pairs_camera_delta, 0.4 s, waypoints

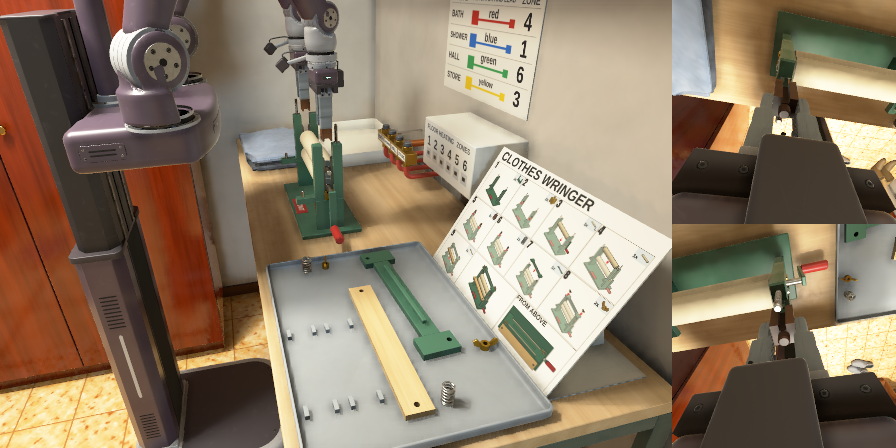R -27 -241 1072, 3 88 47, 23 45 -86, 24. L -95 -379 1329, 4 88 48, 23 46 -86, 24. Base. Camera 592, -3 -88 -47

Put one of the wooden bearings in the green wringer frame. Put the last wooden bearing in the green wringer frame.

R: position x=+0 y=+27 z=+16 grip=-7 | L: position x=-2 y=+13 z=+8 rotation rx=+0.0 ry=+0.0 rz=+0.0 grip=-7 | base forward=+0 left=+0 turn_left=+0.0
